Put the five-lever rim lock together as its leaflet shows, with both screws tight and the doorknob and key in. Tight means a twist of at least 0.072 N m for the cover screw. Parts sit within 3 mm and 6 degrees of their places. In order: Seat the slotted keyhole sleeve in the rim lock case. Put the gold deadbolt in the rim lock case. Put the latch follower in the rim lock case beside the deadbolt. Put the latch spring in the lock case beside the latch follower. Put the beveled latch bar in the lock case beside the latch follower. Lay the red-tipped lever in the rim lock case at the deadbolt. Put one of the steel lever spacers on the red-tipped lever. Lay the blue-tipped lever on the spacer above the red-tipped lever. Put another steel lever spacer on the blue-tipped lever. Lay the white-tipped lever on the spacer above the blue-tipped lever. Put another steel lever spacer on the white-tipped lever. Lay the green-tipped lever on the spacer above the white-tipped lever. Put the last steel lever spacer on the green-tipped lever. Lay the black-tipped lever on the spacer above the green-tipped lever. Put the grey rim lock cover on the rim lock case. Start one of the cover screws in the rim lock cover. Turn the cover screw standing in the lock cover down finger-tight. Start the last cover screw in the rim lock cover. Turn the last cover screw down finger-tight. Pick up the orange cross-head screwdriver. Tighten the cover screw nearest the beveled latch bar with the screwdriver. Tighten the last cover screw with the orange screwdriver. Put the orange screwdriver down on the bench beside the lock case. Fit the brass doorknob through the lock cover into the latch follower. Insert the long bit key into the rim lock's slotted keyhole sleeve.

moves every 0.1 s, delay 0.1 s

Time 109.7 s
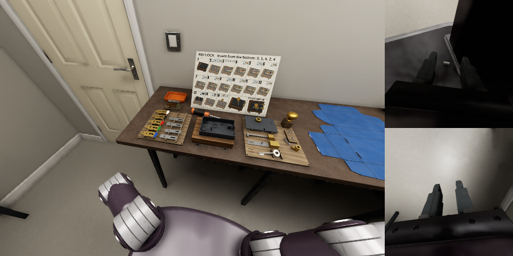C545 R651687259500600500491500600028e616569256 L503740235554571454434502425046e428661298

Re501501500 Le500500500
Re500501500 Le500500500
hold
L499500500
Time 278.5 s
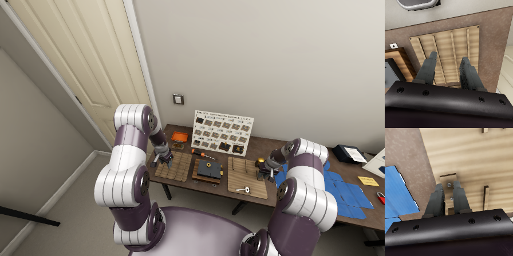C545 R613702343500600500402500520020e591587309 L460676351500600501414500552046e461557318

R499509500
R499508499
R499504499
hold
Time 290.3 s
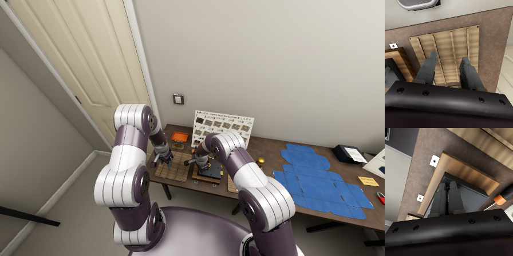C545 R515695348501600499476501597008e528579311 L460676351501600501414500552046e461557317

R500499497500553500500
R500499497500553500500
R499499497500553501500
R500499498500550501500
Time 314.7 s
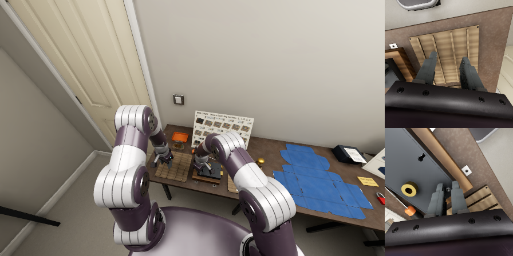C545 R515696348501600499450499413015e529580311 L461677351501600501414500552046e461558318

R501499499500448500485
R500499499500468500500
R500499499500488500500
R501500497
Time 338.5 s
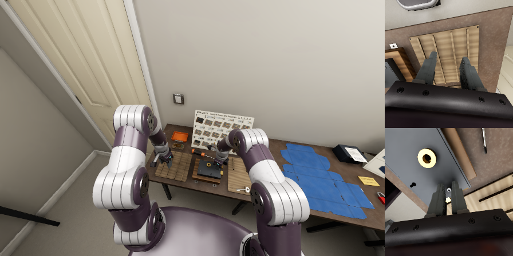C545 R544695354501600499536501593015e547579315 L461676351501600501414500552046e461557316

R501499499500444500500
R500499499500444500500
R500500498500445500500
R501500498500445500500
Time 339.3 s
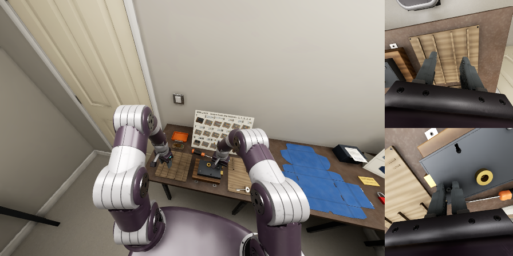C545 R544695354500600498404501527015e547579315 L461676351501600501414500552046e461557316

R500499499500445500500
R501499499500445500500
R500499499500444500500
R500499499500444500500
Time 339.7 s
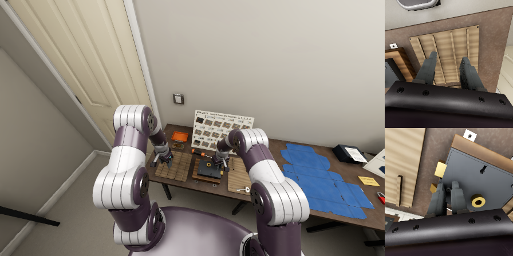C545 R544695354501600499415500447015e547579315 L461676351501600501414500552046e461557316

R501499499500444500500
R501499499500448500485
R500499499500468500500
hold
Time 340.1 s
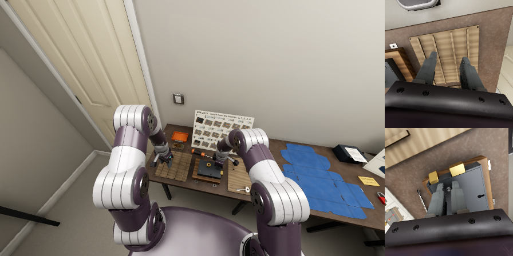C545 R544695354501600499470499405013e547579315 L461676351501600501414500552046e461557316

hold
R500499499500504500500
R500499499500523500500
R500499499500544500500
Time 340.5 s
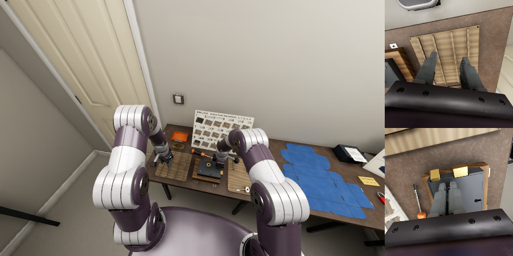C545 R544695354501600499478499402008e547579315 L460676351501600501414500552046e461557316

R500499499500553500500
R500499499501555500500
R500499499501556500500
R500499499500556500500
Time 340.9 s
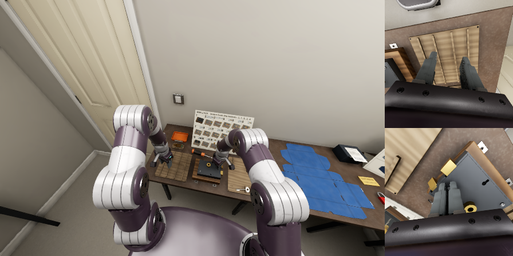C545 R544695354501600499419500442008e547579315 L460676351501600501414500552046e461557316

R500499499500556500500
R500499499501556500500
R500499499501555500500
R500499499500555500500
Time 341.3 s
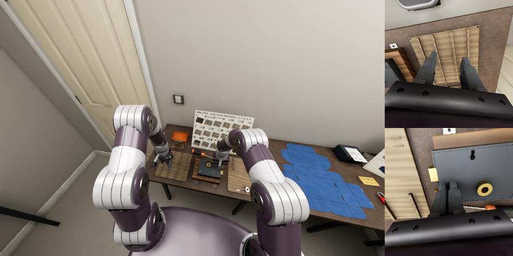C545 R544695354501600499405501531008e547579315 L460676351501600501414500552046e461557316

R500499499500556500500
R500499499501556500500
R500499499501556500500
R500499499501555500500
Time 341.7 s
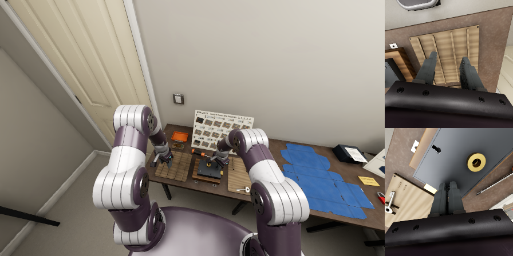C545 R544695354501600498459502591008e547579315 L460676351501600501414500552046e461557316

R500499499501555500500
R500499499500556500500
R500499499500556500500
R500499499501555500500
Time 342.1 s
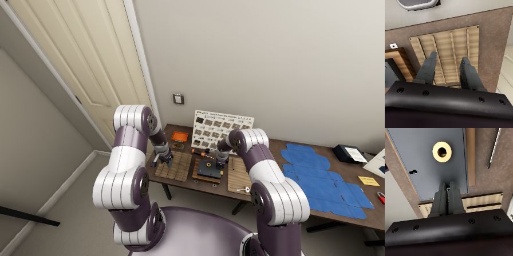C545 R544695354500600498540502592008e547579315 L460676351501600501414500552046e461557316

R500499499501555500500
R500499499500551499500
R500499499500533499500
hold
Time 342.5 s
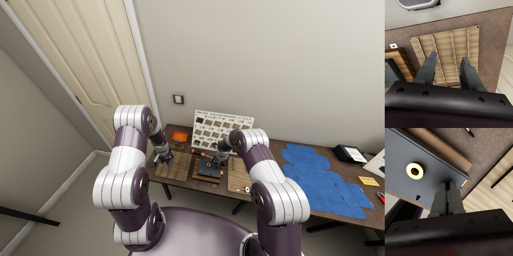C545 R544695354501600498592500539008e547579315 L461676351501600501414500552046e461557316

hold
hold
R500499499500500501514
R500499499500500501507
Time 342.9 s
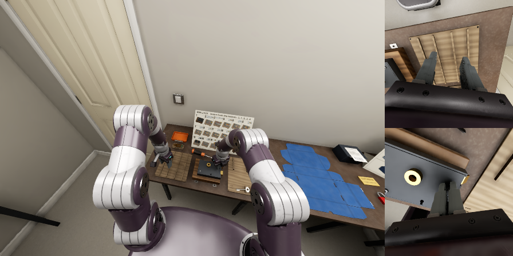C545 R544695354500600499594500535010e547579315 L460676351501600501414500552046e461557316

hold
hold
R500499499500488500500
R500499499500466500500
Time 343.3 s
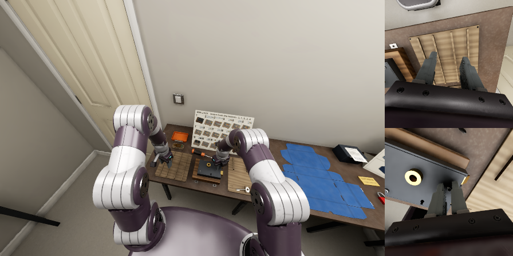C545 R544695354500600498591501541015e547579315 L461676351501600501414500552046e461557316

R500499499500450500500
R501499499500445500500
R501499499500444500500
R500499498500444501500
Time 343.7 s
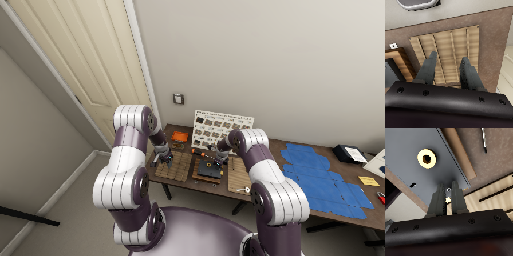C545 R544695354501600498536501593015e547579315 L461676351501600501414500552046e461557316

R500499498500445501500
R501500499500444501500
R501500499500444500500
R500499499500445500500
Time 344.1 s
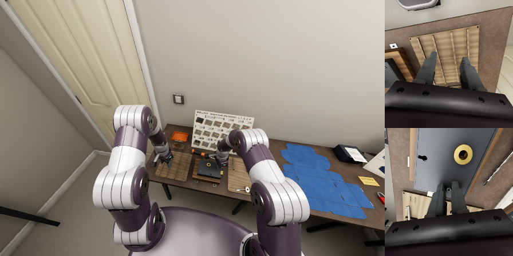C545 R544695354501600499454501589015e547579315 L461676351501600501414500552046e461557316

R500499499500445500500
R501499499500445500500
R501499498500445500500
R500499499500445500500
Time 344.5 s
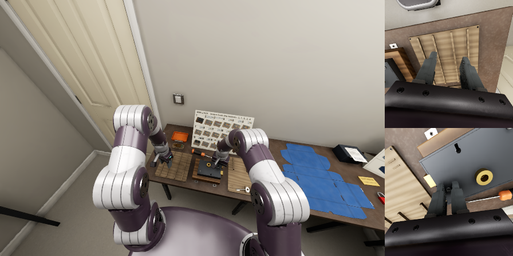C545 R544695354501600499404501527015e547579315 L461676351501600501414500552046e461557316

R500499499499445500500
R500499499499444500500
R501499499500445500500
R501499499500444500500
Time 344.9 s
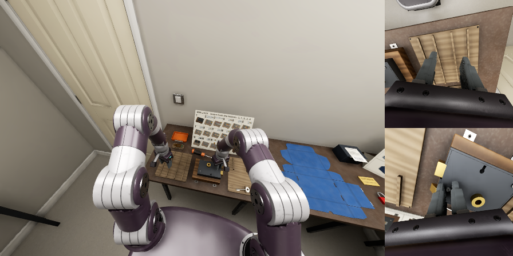C545 R544695354501600499415500447015e547579315 L461676351501600501414500552046e461557316

R501499499500444500500
R500500499500444501500
R500500499500458501485
R500499499500480500500
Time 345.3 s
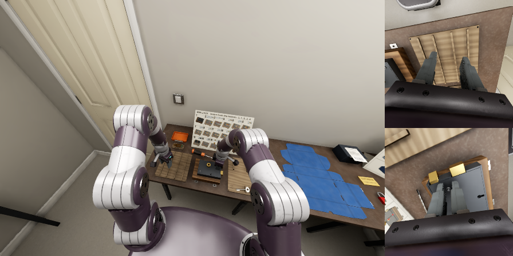C545 R544695354500600499475499403009e547579315 L461676351501600501414500552046e461557316

hold
hold
R500499499500512500500
R500499499500534500500
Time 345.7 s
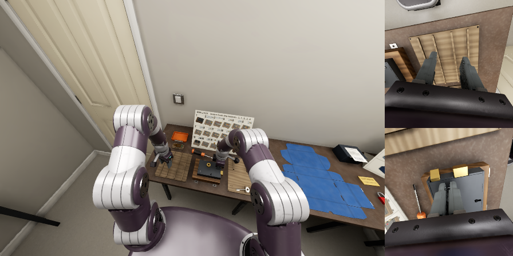C545 R544695354501600499473499404008e547579315 L460676351501600501414500552046e461557316

R500499499501550500500
R500498499501556500500
R500498498500556500500
R500498498500555500500
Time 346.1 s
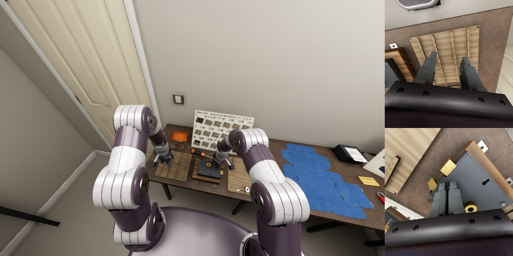C545 R544695354501600499418500442008e547579315 L460676351501600501414500552046e461557316

R500498498500555500500
R500498498500555500500
R500498498500555500500
R500498498500555500500
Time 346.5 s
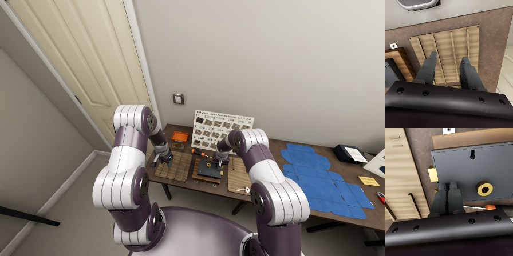C545 R544695354501600499405501531008e547579315 L460676351501600501414500552046e461557316

R500498498500555500500
R500498498500555500500
R499498498500555500500
R499498498501555500500
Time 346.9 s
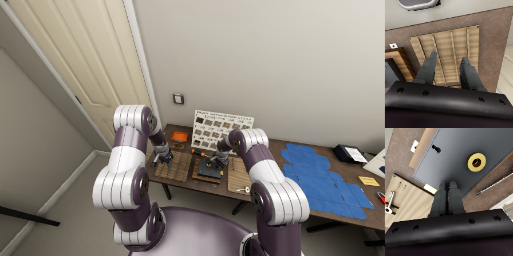C545 R544695354501600498459502591008e547579315 L460676351501600501414500552046e461557316

R499498499501556500500
R499498499500555500500
R499498499500555500500
R499498499501556500500
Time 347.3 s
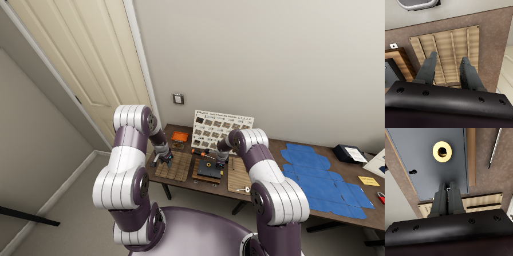C545 R544695354501600498539501592008e547579315 L460676351500600501414500552046e461557316

R499498499501556500500
R499498499501555500500
R499498499500543500500
R500498499500522500500
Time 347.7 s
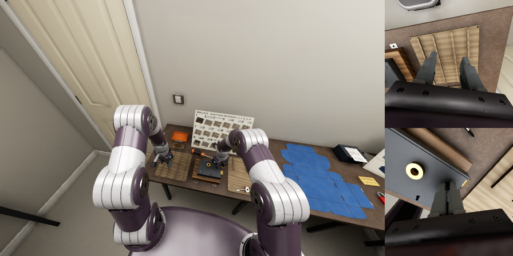C545 R544695354501600499592500539008e547579315 L460676351501600501414500552046e461557316

hold
hold
hold
R500498499501500500514
R500498499501500500507
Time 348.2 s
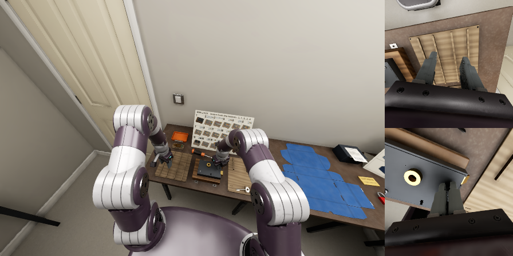C545 R544695354501600499594500534013e547579315 L460676351501600501414500552046e461557316

hold
hold
R500500499
hold
hold
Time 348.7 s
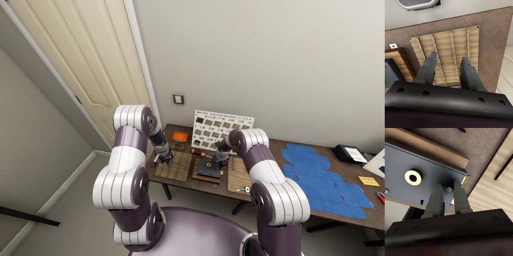C545 R544695354501600499594500535017e547579315 L461676351501600501414500552046e461557316

hold
R501499499500487500500
R501499499499465500500
R500499499499450501500
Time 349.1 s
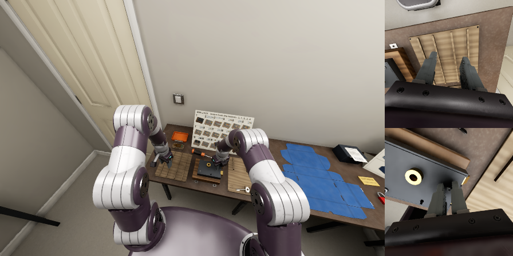C545 R544695354501600499588500548015e547579315 L461676351501600501414500552046e461557316

R500499499500446501500
R501499499500445501500
R500499498500445500500
R500499499500444500500
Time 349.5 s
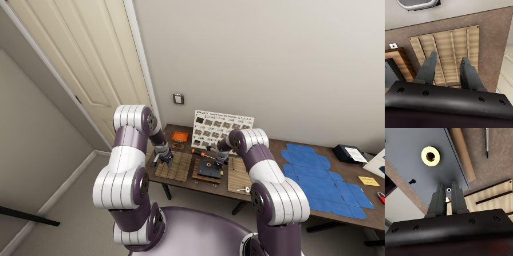C545 R544695354500600498526502597015e547579315 L461676351501600501414500552046e461557316

R500499499500445500500
R501499499500444501500
R501499499500444501500
R501499499500445500500
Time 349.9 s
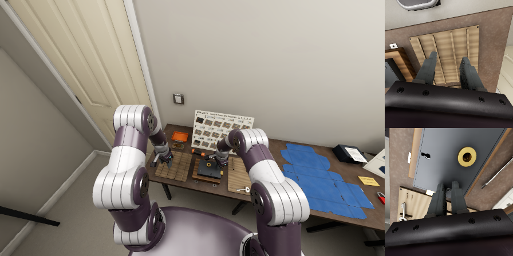C545 R544695354500600499446501584015e547579315 L461676351501600501414500552046e461557316

R500499498500445500500
R500499498500444500500
R500500499500444500500
R500500499500445500500
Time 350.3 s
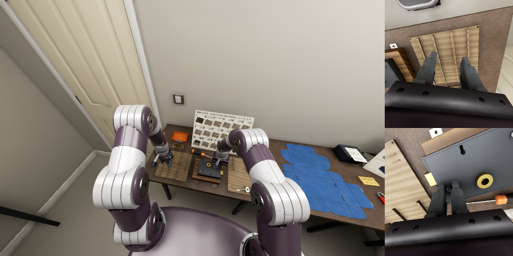C545 R544695354501600499401501517015e547579315 L461676351501600501414500552046e461557316

R501499499500445500500
R501499499500445500500
R501499499500444500500
R500499499500444500500
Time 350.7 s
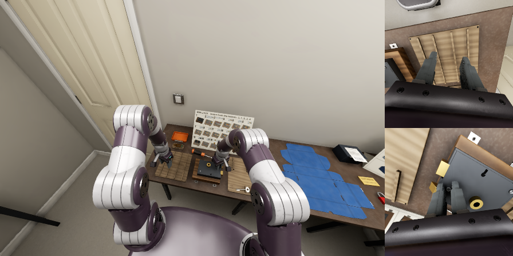C545 R544695354500600499421500439015e547579315 L461676351501600501414500552046e461557316

R500499499500444500500
R500499499500458500485
R500499499500480500500
hold
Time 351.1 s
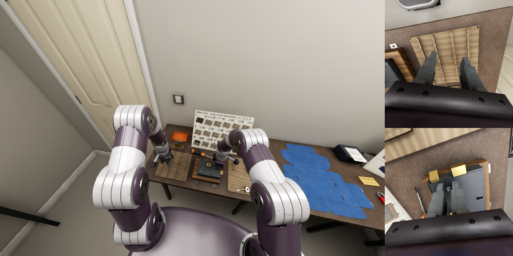C545 R544695354500600499475499403013e547579315 L461676351501600501414500552046e461557316

hold
R501499499500512500500
R501499499500534500500
R501499499500550500500
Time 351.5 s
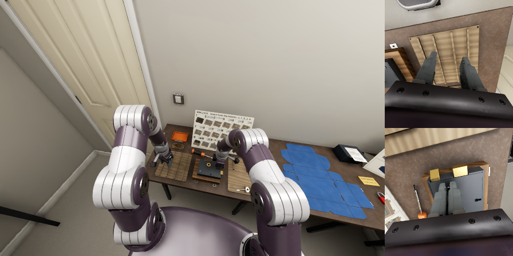C545 R544695354500600499466499406007e547579315 L461676351501600501414500552046e461557316

R501499499500555500500
R500499498500556500500
R500499498500556499500
R500499498500555500500
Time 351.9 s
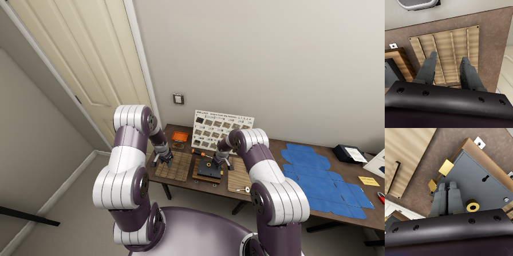C545 R544695354500600499413500451007e547579315 L461676351501600501414500552046e461557316

R500499498500555500500
R500499498500556500500
R500499498500556500500
R500499498500556500500
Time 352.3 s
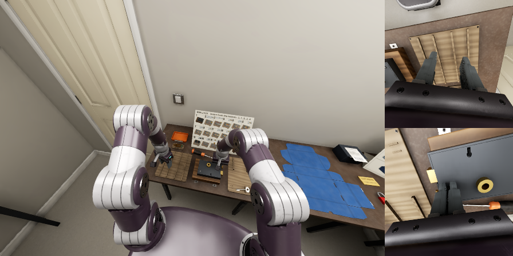C545 R544695354501600499409501541007e547579315 L460676351501600501414500552046e461557316

R500499498501555500500
R499499498501554500500
R499499498500556500500
R499499498500556500500
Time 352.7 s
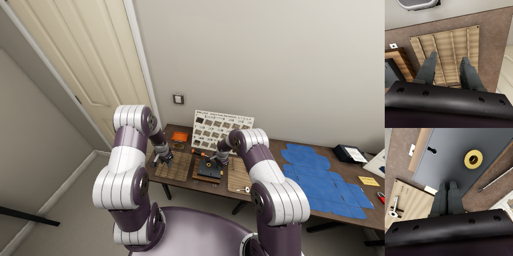C545 R544695354501600499468501595007e547579315 L460676351501600501414500552046e461557316

R499499499500555500500
R499499499500555500500
R499499499501556500500
R499499499501555500500
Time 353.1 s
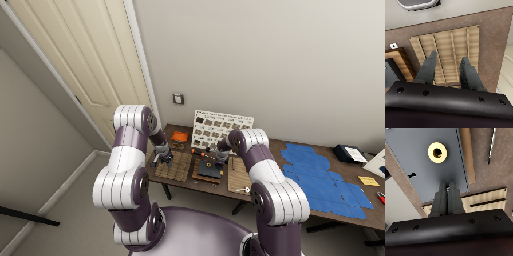C545 R544695354501600498549501587007e547579315 L460676351501600501414500552046e461557316

R499499499501555500500
R499499499500542500500
R499499499500521500500
hold
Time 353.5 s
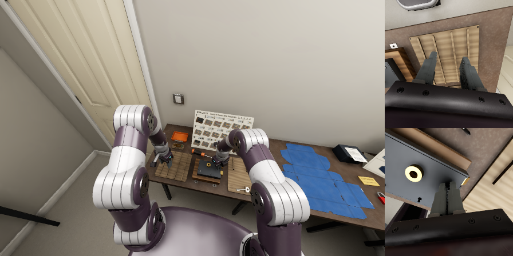C545 R544695354501600499593500536007e547579315 L460676351501600501414500552046e461557316

hold
R500499499500500500515
R500499499500500500508
hold
hold
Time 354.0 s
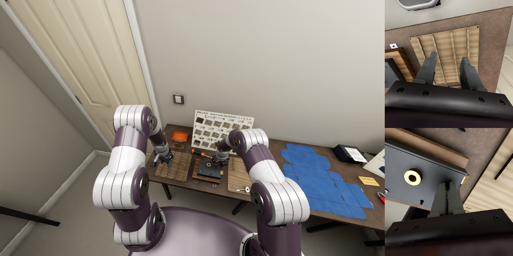C545 R544695354501600498594500534007e547579315 L460676351501600501414500552046e461557316

hold
hold
R500499499501496501500
R500499499500477501500
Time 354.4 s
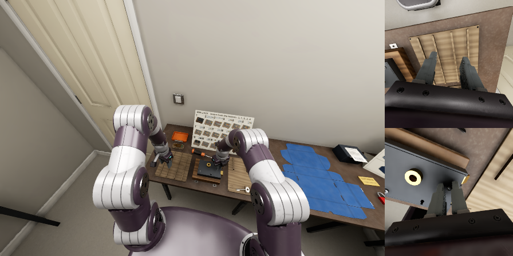C545 R544695354500600499593500537015e547579315 L461676351501600501414500552046e461557316

R500499499500456500500
R500499499500447500500
R501499499500445500500
R501500499500444500500
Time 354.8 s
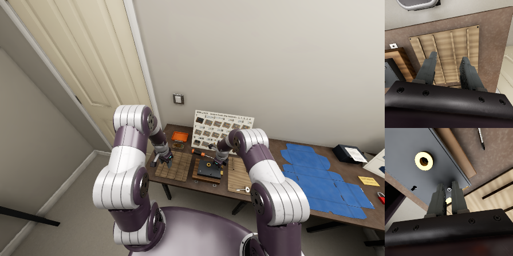C545 R544695354501600499545501589015e547579315 L461676351501600501414500552046e461557316

R500500499500445501500
R500499499500445501500
R501499499500445500500
R501499498500444500500
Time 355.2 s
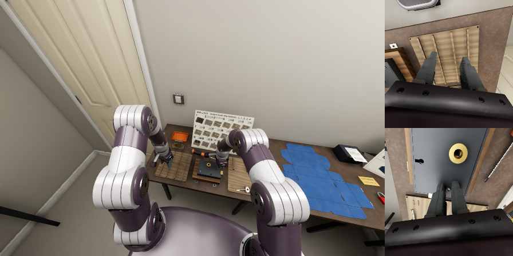C545 R544695354500600499465501594015e547579315 L461676351501600501414500552046e461557316

R500499498499444500500
R500499499500445500500
R500499499500445500500
R501499499500445500500
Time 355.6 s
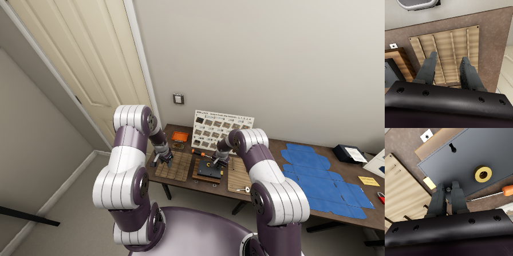C545 R544695354501600499407501537015e547579315 L461676351501600501414500552046e461557316

R501499499500445500500
R501499499500445500500
R500499499499444500500
R500499499499444500500
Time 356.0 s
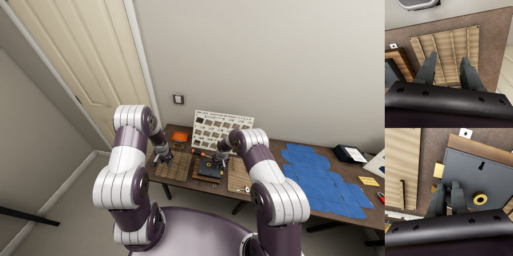C545 R544695354501600499410500456015e547579315 L461676351501600501414500552046e461557316

R500500499500445500500
R501499499500445501500
R501499499500449500485
R501499499501468500500
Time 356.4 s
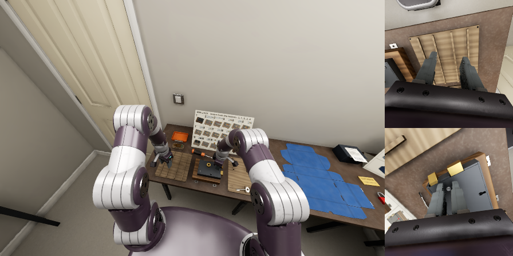C545 R544695354501600499470499405015e547579315 L461676351501600501414500552046e461557316

R500499499500489500500
hold
R500499499500504500500
R500499499501523500500
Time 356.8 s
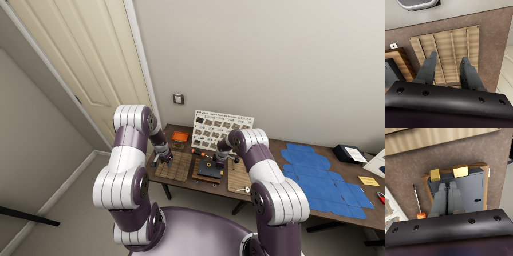C545 R544695354501600499478499403007e547579315 L460676351501600501414500552046e461557316

R500499499501544500500
R500499499500553500500
R500499499500555500500
R500499499500556500500
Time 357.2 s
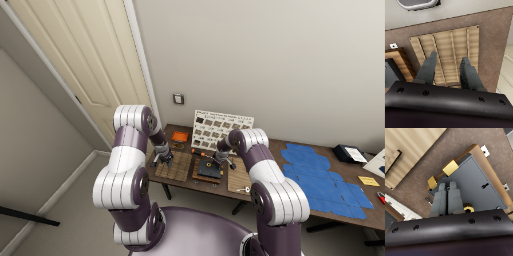C545 R544695354501600499418500442007e547579315 L460676351501600501414500552046e461557316

R500499499500555500500
R500499499501555500500
R500499499501555500500
R500499499500555500500
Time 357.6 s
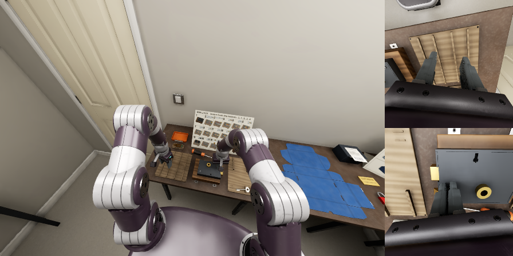C545 R544695354501600499402501521007e547579315 L460676351501600501414500552046e461557316

R500499499500556500500
R500499499501556500500
R500499499501555500500
R500499499500555500500
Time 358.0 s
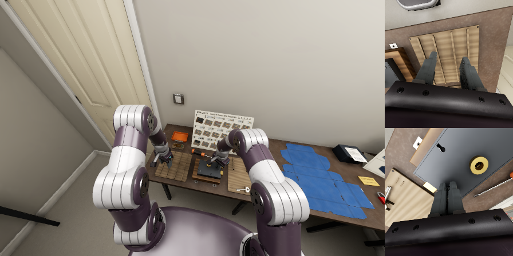C545 R544695354501600499449502586007e547579315 L460676351501600501414500552046e461557316

R500499499500556500500
R500499499501556500500
R500499499501555500500
R500499499501555500500
